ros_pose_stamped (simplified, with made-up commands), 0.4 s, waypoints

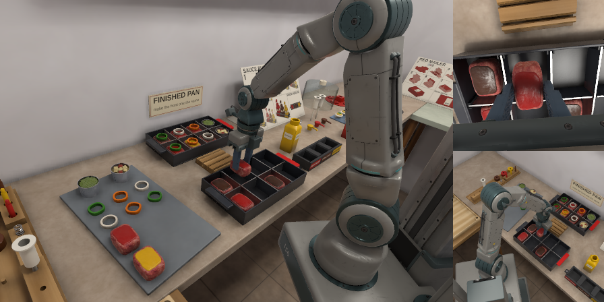R 258 -328 89, 0 0 -100, -82 -57 0, 42. Base. Camera 473 369 578, -19 -83 -53, -98 15 12
pose: {position: {x: 0.2579, y: -0.3283, z: 0.0888}, orientation: {x: 0.887, y: -0.462, z: 0.002, w: 0.000}}
gripper: {position: 0.0423}
base: {forward: 0.0000, left: 0.0000, turn_left: 0.000}

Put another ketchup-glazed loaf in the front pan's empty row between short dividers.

pose: {position: {x: 0.2573, y: -0.3269, z: 0.0514}, orientation: {x: 0.886, y: -0.463, z: 0.000, w: 0.003}}
gripper: {position: 0.0399}
